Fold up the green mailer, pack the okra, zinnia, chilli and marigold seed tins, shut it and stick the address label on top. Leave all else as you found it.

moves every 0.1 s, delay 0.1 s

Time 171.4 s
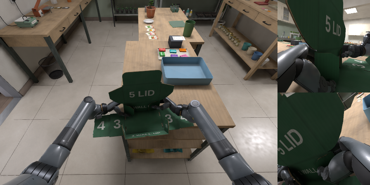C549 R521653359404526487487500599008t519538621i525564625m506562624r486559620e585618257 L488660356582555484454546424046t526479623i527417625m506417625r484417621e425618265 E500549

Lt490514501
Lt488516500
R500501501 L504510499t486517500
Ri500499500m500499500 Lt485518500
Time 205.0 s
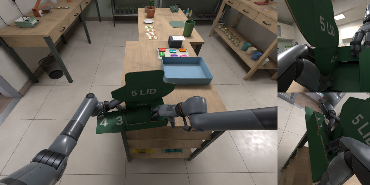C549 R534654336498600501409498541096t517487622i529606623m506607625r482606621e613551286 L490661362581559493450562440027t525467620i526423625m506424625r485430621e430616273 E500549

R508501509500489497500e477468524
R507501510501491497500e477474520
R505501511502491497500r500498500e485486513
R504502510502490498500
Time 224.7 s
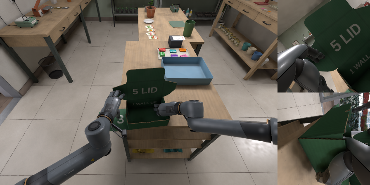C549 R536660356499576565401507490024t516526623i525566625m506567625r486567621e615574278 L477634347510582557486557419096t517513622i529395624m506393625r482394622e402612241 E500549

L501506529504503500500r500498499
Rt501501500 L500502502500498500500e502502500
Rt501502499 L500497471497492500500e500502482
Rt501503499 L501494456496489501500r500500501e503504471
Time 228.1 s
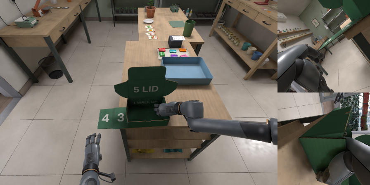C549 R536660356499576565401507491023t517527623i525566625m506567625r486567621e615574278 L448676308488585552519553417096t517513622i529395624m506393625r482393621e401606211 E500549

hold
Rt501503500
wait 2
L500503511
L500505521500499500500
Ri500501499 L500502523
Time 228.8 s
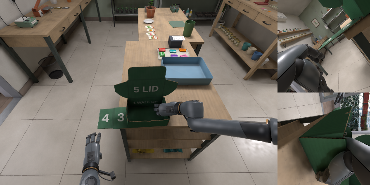C549 R536660356499576565401507491023t517527624i525566625m506567625r486567621e615575278 L448676311488585552519553418096t517513622i529395624m506393625r482393621e402607211 E500549

Rt500503499 L500497519e500505511
L500489512
L500481506
Ri500500501 L502472502501502497500
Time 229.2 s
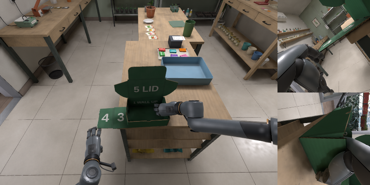C549 R536660356499576565401507491023t517527623i525567624m506567625r486567621e615574278 L447672318488585552520553418096t517513622i529395624m506393625r482393621e402608215 E500549

L505468502501505493500
L509468504499509490500
L513472506498512488500i500497499
L516474508497513487500e479480509
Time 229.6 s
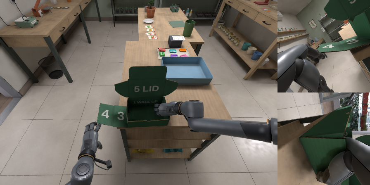C549 R536660356499576565401506490023t517527623i525566625m506567625r486567621e615574278 L451660318502586552518551416096t517513622i529396624m506393625r482393621e397603213 E500549

L518477508496513487500e481482512
L518484509496511486500i500497499e486489512
Rt500503500 L518492509494509485500
L517496508493508484500
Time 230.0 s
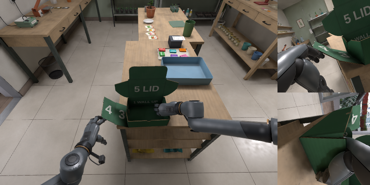C549 R536660356498576565401506490023t517527623i525566625m506567625r486567621e615574278 L459652321528585544512542410096t517513622i529393623m506393625r482393621e389596217 E500549

L518497508493508484500
L518499508494507485500
L521499509494505486500i500501500
L528499510492498492500e500507530
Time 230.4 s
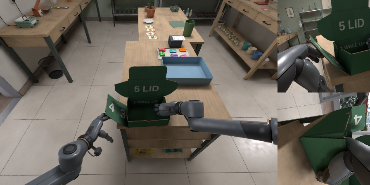C549 R537660356499576565401506490023t517527624i525566625m506567625r486567621e615574278 L469650324554579530511529405096t517513622i529392623m506393625r482393621e388597223 E500549

L534500510491490499500e506514539
L532502512494484503500e520526530
L526503515497482503500
L522503518498481503500
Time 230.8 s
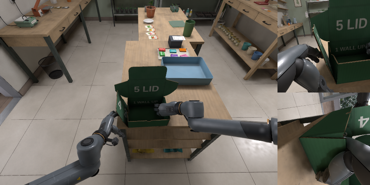C549 R536660356499576565401507490023t517527624i525566625m506567625r486567621e615574278 L480651328549581532527521406096t517513622i529393623m506393625r482393621e392603234 E500549

Ri500501500 L519503518499482503500
L511502513499489502500i500501500
hold
Rt500503499 L500501502
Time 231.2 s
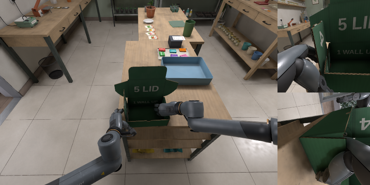C549 R536660356499576565401507491023t517527624i525566625m506567625r486567621e615574278 L485651334539583540545521413096t517513622i529394623m506393625r482393621e407616239 E500549

Ri500501500 Li500502501
Li500504502
L501501501i499506502
Li500505501
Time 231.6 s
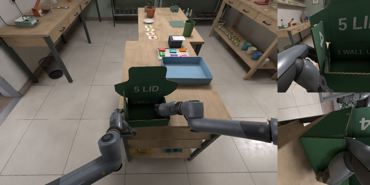C549 R536660356499576565401507491023t517527623i525566624m506567625r486567621e615574278 L485651334539583540545521413096t517513622i529395624m506393625r482393621e407616239 E500549

L501502501500500500500
Li500504501
Li499506502
Li499507502
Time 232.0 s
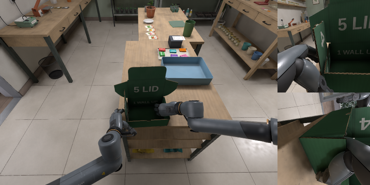C549 R536660356499576565401507491023t517527623i525567624m506567625r486567621e615574278 L485652334539583541545521413096t517513622i529399625m506393625r482393621e407616238 E500549

hold
Ri500501501
Li500502500
Rt501502500 L501501502500500501500
L501498510497499506500
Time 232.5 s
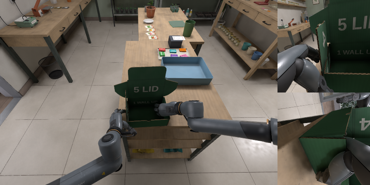C549 R536660356499576565401507491023t517527623i525566625m506567625r486567621e615574278 L486652334539583540545521413096t517513622i528403626m506393625r482393621e407616238 E500549

L502494518495497511500e513505527
L502487515500496516500
Rt500503499i500502500 L501481506508496519500i500501501
L500478499512496520500
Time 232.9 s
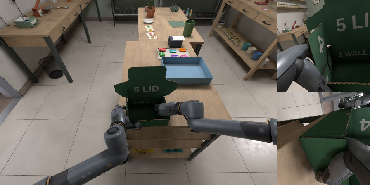C549 R536660356498576565401506490023t517527624i525566625m506567625r486567621e615575277 L485648338522588542545528415096t517513622i528404625m506393625r482393621e413618247 E500549

L501479498513496519500
L504486500509502512500i500497499
L508495503503509504500i501491498e490494508
L510500505499513499500i501489497
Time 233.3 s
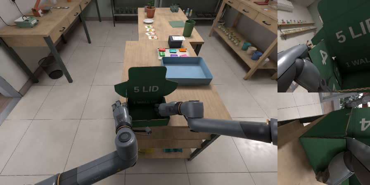C549 R536660356499576565401506490023t517527623i525567625m506567625r486567621e615575277 L485640338503583555537550422096t517513622i528403626m506393625r482393621e413618250 E500549

L512502505498515498500i501491497
L513504506497517495500i501495498
Rt500503500 L513508507494518493500i500496498
L509510506492513498500
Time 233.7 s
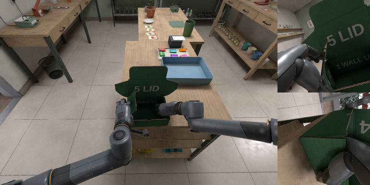C549 R537660356498575566401506490023t517527623i525566625m506567625r486567621e615575277 L490641340517584551523547415096t517513622i529395624m506393625r482393621e409615252 E500549

L506510504490507506500e499494516
L505510503490503511500e505497520
L504510502490502513500
L504508502490499515500
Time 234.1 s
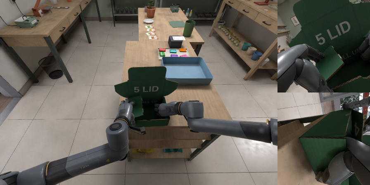C549 R537660356499576565401507491024t517526624i525567625m506567625r486567621e615575278 L493645340519591538510536407096t517513621i529394623m506393625r482393621e407612258 E500549

L505507501490497517500
L505507501490496518500
Ri500500499 L506506501491495518500i500498499m500503500
Rt500504499 L506506501491495518500i500499499m500505501
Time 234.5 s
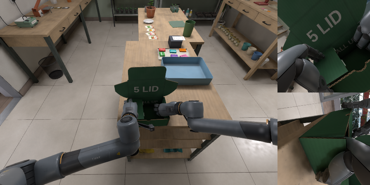C549 R536660356499576565401507491024t517526624i525567625m506567625r486567621e615575278 L494646340492596525506526404096t517513622i529395624m506390624r482393621e419614268 E500549

L505506500491496517500e529500521
Ri500499500 L503504500493497512500m500507502
Ri500499501
Lm500508502
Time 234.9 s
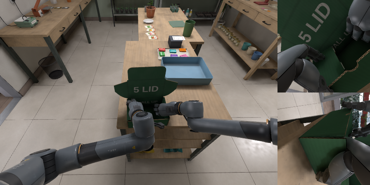C549 R536660356499576565401507491023t517527623i525567624m506567625r486567621e615575278 L495647340472595516506519402096t517513622i529397625m506390624r482393621e427614274 E500549

Li501495498
L500504500498500499500i501494498m500508502
L506509500498505495500
L513514499498512490500i500497499m500509502
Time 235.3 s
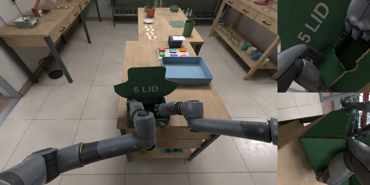C549 R536660356499576565401507491023t517527623i525566625m506567625r486567621e615575278 L495647340472595516506519402096t517513622i529396624m506391624r482393621e427614274 E500549

L510514495497517489500
Ri500501500 L503513491495519491500
Rt501504500 L499512490493519492500r500502501
L497511490493519493500i500501500m500501500r500504502e468487493
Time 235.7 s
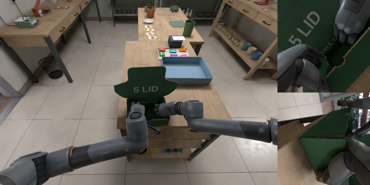C549 R536660356499576565401507491023t517527623i525566625m506567625r486567621e615575278 L500651338489598518486517402096t517513622i529393623m506398626r482390620e418613270 E500549

L496511491493520493500m500496499e468484495
L495510492494520493500m500494499r501506502e470482496
L491507495494520496500r501506502
L488503498494522501500
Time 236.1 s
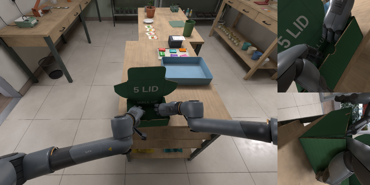C549 R536660356499576565401507491023t517527624i525567625m506567625r486567621e615574278 L499655332504599511455511411096t517513622i529394623m506395625r482391621e403604269 E500549

L486501501495523503500
Rt500503499 L485501502495523503500r500504501
L485501504495523503500
L485500506496523504500
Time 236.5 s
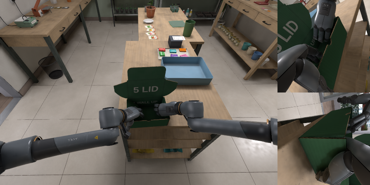C549 R536660356499576565401507491023t517527624i525567625m506567625r486567621e615574278 L493655332503600503428504431096t517513622i529394623m506394625r482393621e395590276 E500549

L486500510499523505500
Rt501503499 L486501515502523505500
L486500519504523506500
L486500520504522506500
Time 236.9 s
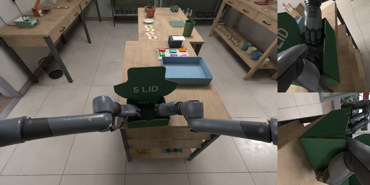C549 R536660356499576565401507491023t517527624i525567625m506567625r486567621e615575278 L488654335498600503410500456096t517513622i529394623m506393625r482394621e393579283 E500549

L488500519504522506500
L489500519505522506500r500501500e510476519
L491501516508514508500e506486511
L494501512513503509500r500498500
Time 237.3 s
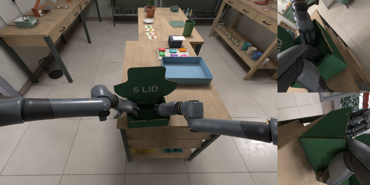C549 R536660356499576565401507491023t517527623i525567625m506567625r486567621e615575278 L482653344492599514401494490096t517513622i529392623m506392625r482396622e396567292 E500549

L496502508516498509500i500502501r500498500
Rt500503500 L496501508517497509500i500503501
L497502507517497509500r500499499
L497502506516497509500i500505502
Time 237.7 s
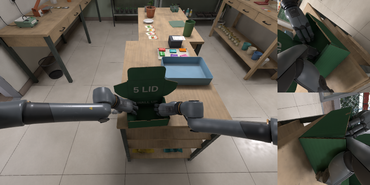C549 R536660356499576565401507491023t517527623i525567625m506567625r486567621e615574278 L480653348479591536402483486096t517513622i529392622m506393625r482394622e395573288 E500549

L497501504515497507500
Rt500502499 L496501502515497506500
L496501500514497505500i500505501
L496500499514496505500
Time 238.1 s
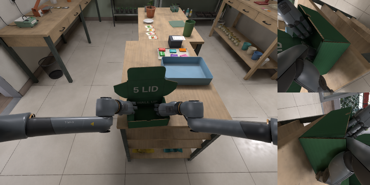C549 R536660356499576565401507491023t517527624i525567625m506567625r486567621e615574278 L479653349470580552405478479096t517513622i529393623m506393625r482393621e395579285 E500549

L496500499514496505500i499505501
L496501499513497505500i499508502
L496502501509498504500i499511504
L497502502i499513504
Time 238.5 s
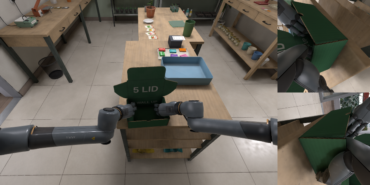C549 R536660356499576565401507491023t517527623i525567625m506567625r486567621e615575278 L477652349463566565407478470096t517513622i529391622m506393625r482393621e395587280 E500549

Rt501502500 Li498515504
Li498516504
Ri500500499 Li498516504
Lt500497501i498519505m500503500r500502500
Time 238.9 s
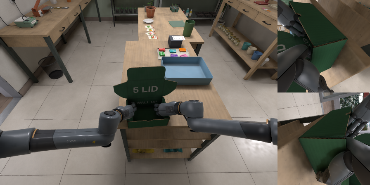C549 R536660356499576565401507491023t517527623i525567625m506567625r486567621e614575278 L478651349462564567408478469096t517513622i529394623m506393625r482393621e395588279 E500549

Rt500502500 L496502503t500498501i498518505m500502500
Ri500500501 L497502503t500497501i498516504m500500499
Ri500500501 L498502504t500497501i499507502m500499500r500504500
L499502504t500499500i500505501m500501500r500501500
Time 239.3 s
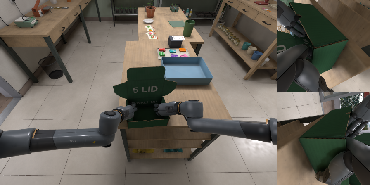C549 R536660356499576565401507491023t517528624i525567625m506567625r486567621e615574278 L478651348462564567408478469096t517509623i529397624m506394624r482396621e396588279 E500549

Rt500501500 L499503504499499501500t500497500i500502500m500506500r500504500
L500504504498500500500t500493501i500504501m500502500r500505500
L501505504498501499500t500491502i500506502m500501500
L502505504498502498500t500491502i499507502m500501501r500504500
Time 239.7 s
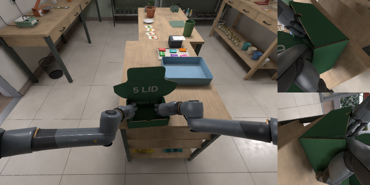C549 R536660356499576565401507491023t517527624i525566625m506567625r486567621e615574278 L479652349463565567407478469091t517505624i529397624m506398624r483400621e396588280 E500549

L502505503497502498500m500502500r500503500
L502505503497502498500i500505501
L502505503497502498500
L502504503497502499500
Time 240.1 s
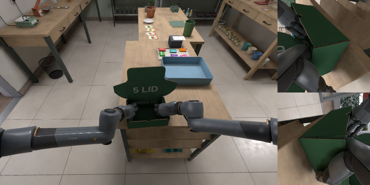C549 R536660356499576565401507491023t517527624i525566625m506567625r486567621e615574278 L480653350467568566406481473081t517497625i528401625m506399625r483404621e396588280 E500549

Rt500501500 L503504504497502499500
Ri500501500 L503504503498502498500i500502500
L503504503498502498500
L503504503497502498500
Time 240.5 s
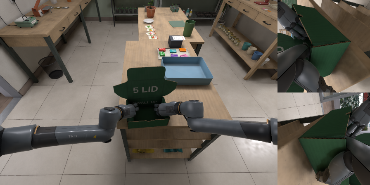C549 R536660356499576565401507491023t517527624i525566625m506567625r486567621e615574278 L481655350471571564404482476080t517497625i528403626m506399625r483404621e396587281 E500549

L504503503497502498500
L503504502498502498500r500501500
L503504502498503498500i500501500
Rt500501499 L503504503497502498500
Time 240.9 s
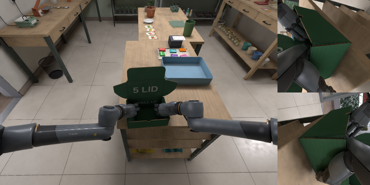C549 R536660356499576565401507491023t517527624i525567624m506567625r486567621e615574278 L483656351475574563403485480079t517497625i528403625m506399625r483404621e396587281 E500549

L503503503497502497500
L503503502497502497500
L502504502497502497500
L503504502498502497500
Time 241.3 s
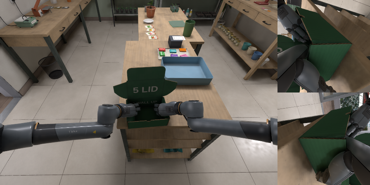C549 R536660356499576565401507491023t517527623i525567624m506567625r486567621e615574278 L484658352481578560402489484079t517497625i528404625m506399625r483405621e396586282 E500549

L503504502497502497500
L503504502497502497500
Rt500500501i500501501 L502503502497503498500
L502504501497503498500
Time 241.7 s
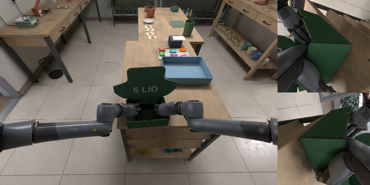C549 R536660356499576565401507491023t517527623i525567625m506567625r486567621e615574278 L485659352487581558401492488079t517497625i528404625m506399625r483405621e397584283 E500549

L502504502498501498500t499499499m500501500
hold
Ri500501500 Li500499500
Lt500499500i500501500m500502500r500502500
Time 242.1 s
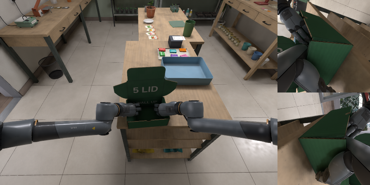C549 R536660356499576565401507490023t517527624i525566625m506567625r486567621e615575278 L486659352489582557401495489076t517496624i528406626m506401625r483406621e396584283 E500549

Lt500498500m500502500r500503500
Rt501501499 Li500501500m500502500
Lt500498500i500502500m500502500
Ri500502500 Lt500498500r500501500
Li500502500r500501500
Rt500501500 Lt500498500i500503500m500502500r500502500
hold
Ri500501500
Lt500498500i500504500m500501500r500502500
Lm500501500
Rt499501500
Lt500498499i500504500m500502500r500501500
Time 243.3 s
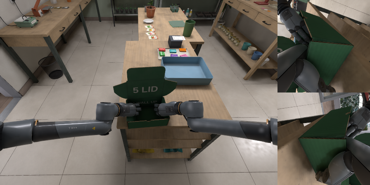C549 R536660356499576565401507491023t517527623i525567625m506567625r486567621e615575278 L486659352489582557401495489068t517491624i528407625m506405625r484411621e396584283 E500549

Li500505500r500501500
Lt500498499m500502500r500502500
Lt500497500i499507500m500504500r500504500
Ri500500501 L499502501t500495500i499508500m500504500r500504500
Lt500494500i499509500m500505500r500504500
Lt500493499i499510500m500504500r500503500
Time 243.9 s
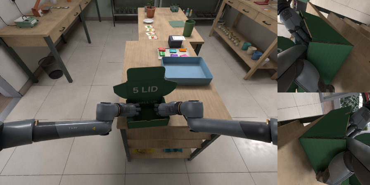C549 R536660356499576565401507491023t516527623i525567625m506567625r486567621e615575278 L486659352489582557401495489060t517486624i528410624m506410625r484415621e397584283 E500549

Lt500492499i499511500m500505500r500504500
Lt500492499i499511500m500505500r500504500
Rt501500500i500501499 Lt500492499i499510500m500506500r500505500
Lt500493499i499509499m500506499r500505500
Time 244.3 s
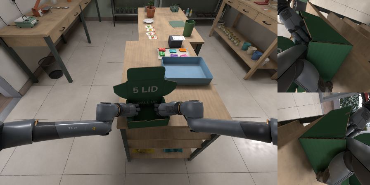C549 R536660356499576565401506490023t517527623i525566625m506567625r486567621e615575278 L486659352489582557401495489041t517476623i527420625m506417625r484420621e397584283 E500549

Lt500494499i499509499m500506499r501505500
Lt500495499i499508499m500505499r500505500
Lt500495499i499508499m500504500r500505500
Rt500501500i500499500 Lt500495499i499508499m500504500r500504500
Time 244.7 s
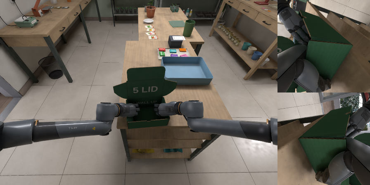C549 R536660356499576565401507491024t517527624i525567624m506567625r486567621e615574278 L486659352489582556401494489030t517470622i526425624m506423624r485425621e397584283 E500549

Lt501494499i499509499m500504500r500503500
Lt501493499i499510499m500504500r500503500
Lt501492498i499511499m500503500
Lt501490498i499512498m500503500r500503500
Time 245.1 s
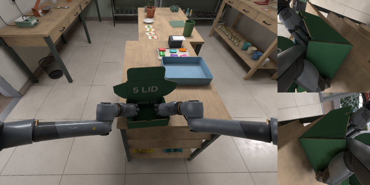C549 R536660356499576565401507491023t517527624i525566624m506567625r486567621e615574278 L486659352489582557401494489026t517469622i526426624m506427624r485429621e397584283 E500549

Rt499500500 Lt501488497i499514498m500503500
Lt501487496i499514497m500503499r500502500
Lt501486496i499515497m500504499r500502500
Lt502485495i499516497m500504499
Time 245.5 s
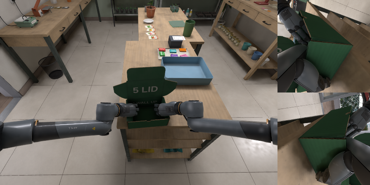C549 R536660356499576565401507491023t516527624i525566624m506567625r486567621e615574278 L486659352489582557401494489023t517468622i526427625m506429623r486432621e397584283 E500549

Lt502484495
L500501501t502483494i499516496m500504499r500501500
L499501501t502482493i499516496m500504499r500502500
Rt500501500 Lt503481493i499516496m500504499
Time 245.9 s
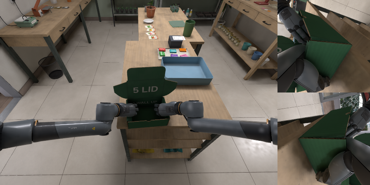C549 R536660356499576565401507491023t516527624i525566624m506567625r486567621e615574278 L485660352489582557401494488018t517466621i526430624m506432623r486434621e396584283 E500549

hold
Lt503480493i499515496m500504500r500502500
Rt501501500 L501501501500501500500t503479492i499516495m500504499
Lt503478491i499516495m500505499r500502500
